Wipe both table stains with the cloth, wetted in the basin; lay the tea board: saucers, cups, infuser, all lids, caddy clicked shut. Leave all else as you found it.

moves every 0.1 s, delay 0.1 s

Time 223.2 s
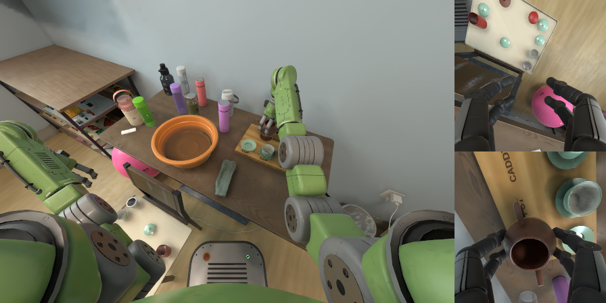C554 R554636386500600500432500426073t518455646i518544647m482543647r482456647e553586310 L359635311499600500400499505052t519534646i518466646m482466647r482534646e418596266 E500553

hold
hold
hold
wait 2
R500498500
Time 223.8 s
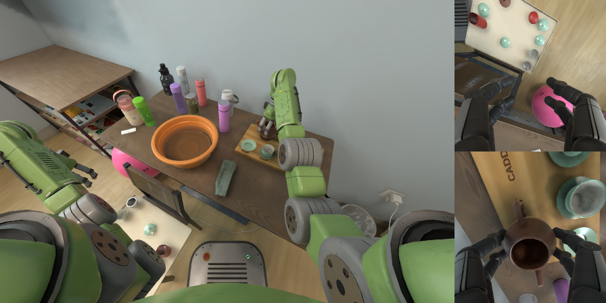C554 R554637386500600500432500427073t518455646i518544647m482543647r482456647e553587309 L359635311499600500400499505052t519534646i518466646m482466647r482534646e418596266 E500553

hold
hold
hold
R501506498500499500500
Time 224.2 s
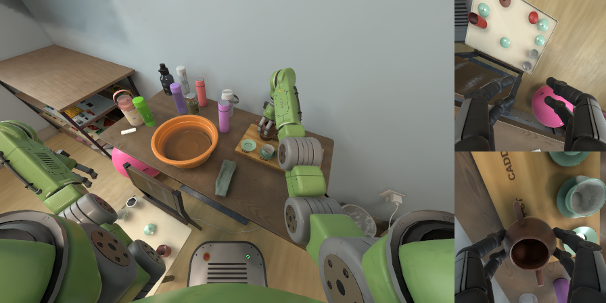C554 R553637386500600500432500427073t518455646i518544647m482543647r482456647e553587310 L359635311499600500400499505052t519534646i518466646m482466647r482534646e418596266 E500553

R501514498
R501514498
R501510498t500505500i500490499m500490499r500511499
R501505498t500502500i500497500m500497500r500504500
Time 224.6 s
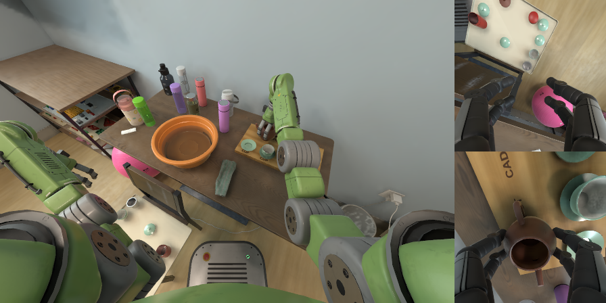C554 R554642386500600500433500426073t518455646i518544647m482543647r482456647e553591309 L359635311499600500400499505052t519534646i518466646m482466647r482534646e418596266 E500553

Rt500499500i500501500m500501500r500499500
Rt500499500i500501500m500501500r500499500
Rt500498500i500502500m500502500r500498500
Rt500498500i500502500m500502500r500498500
Rt500495500i500506500m500506500r500495500
Rt500496500
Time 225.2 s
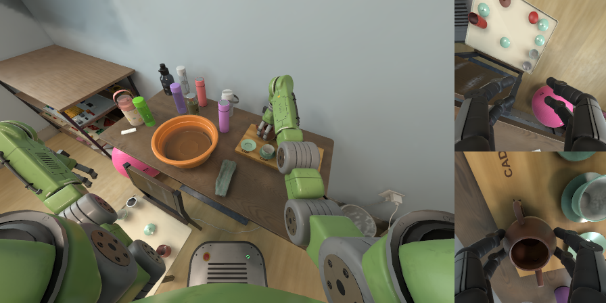C554 R554643386500600500433500426079t518452646i518546647m482546647r482453647e553591309 L359635311499600500400499505052t519534646i518466646m482466647r482534646e418596266 E500553

Rt500498500
Ri500501500
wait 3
R501492499 L500510497
R501483499 L499522496500499499500
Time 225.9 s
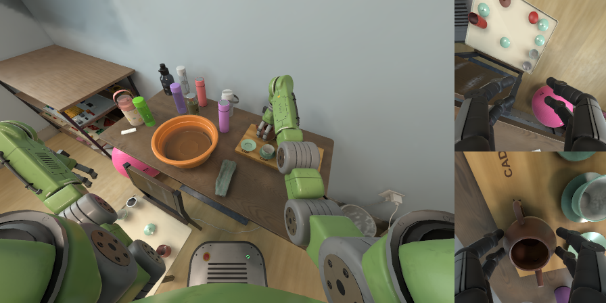C554 R554643386500600500433500426086t518449647i518551647m482551647r482449647e553591309 L359635311499600500400499505052t519534646i518466646m482466647r482534646e418596266 E500553

R501474499 L498535494
R500470499t500504500i500498500m500498500r500503500 L497543493501498500500
R500472499t500509500i500492500m500492500r500508500 L497548493
R501478499t500512500i500489500m500488500r500512500 L496550492500498501500
